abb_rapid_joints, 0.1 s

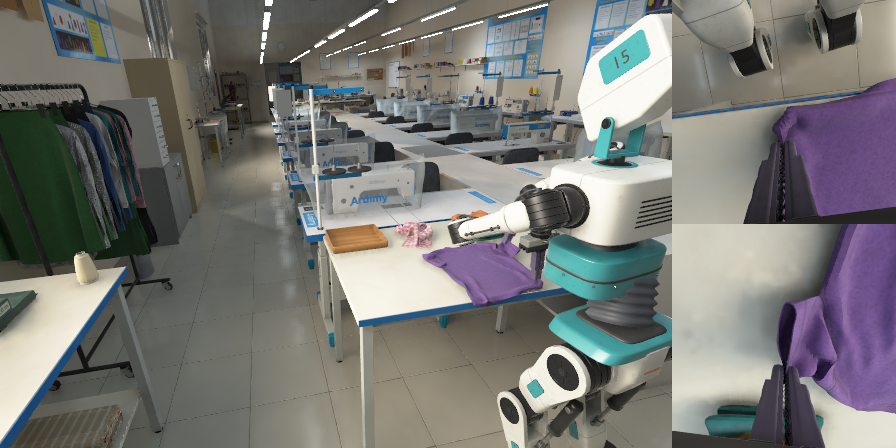R joints 96 28 -120 101 -116 60 -88, 535 -142 53, 39 -5 -92, 14 99 0, 4. L joints 59 8 -87 111 -119 94 -88, 284 -49 31, -1 -7 -100, 13 99 -7, 3. Torso joints 355. Base. Camera -598 1007 743, 88 -29 -37, -33 -94 -5
T_ROB_R: MoveAbsJ [96.3,28.4,-120.1,101.1,-115.6,60.5,-88.3], vmax, fine, tool0;
T_ROB_R: g_MoveTo 3.5;
T_ROB_L: MoveAbsJ [59.5,8.4,-87.1,110.8,-119.3,94.5,-88.3], vmax, fine, tool0;
T_ROB_L: g_MoveTo 2.9;
Set_torso [355.2];
Set_base [0.0,0.0,0.0];

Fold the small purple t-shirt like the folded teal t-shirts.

T_ROB_R: MoveAbsJ [98.4,27.1,-118.2,101.2,-112.3,62.8,-89.1], vmax, fine, tool0;
T_ROB_R: g_MoveTo 5.2;
T_ROB_L: MoveAbsJ [59.7,11.3,-85.3,113.9,-118.3,93.2,-88.9], vmax, fine, tool0;
T_ROB_L: g_MoveTo 4.9;
Set_base [0.0,-0.1,0.0];
